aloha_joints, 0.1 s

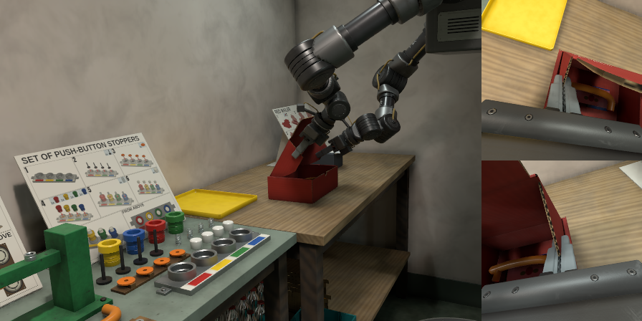R joints 48 15 -127 86 65 -71 -115, 533 -103 862, 87 -1 -50, -2 -100 -2, 2. L joints 57 23 -97 101 -49 -72 -33, 529 117 902, 66 1 -75, 5 -100 2, 2. Torso joints 892. Base. Camera -69 1464 1160, 51 -84 -18, -86 -51 -5
[1.000, 0.396, -1.685, 1.771, -0.861, -1.256, -0.582, 0.02, 0.844, 0.255, -2.213, 1.498, 1.140, -1.231, -2.001, 0.02, 0.892, 0.000, 0.000, 0.000]

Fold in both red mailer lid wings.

[1.106, 0.343, -2.025, 1.785, -0.506, -1.351, -0.609, 0.00, 0.770, 0.193, -2.288, 1.336, 1.339, -1.146, -2.077, 0.00, 0.892, 0.000, 0.000, 0.000]
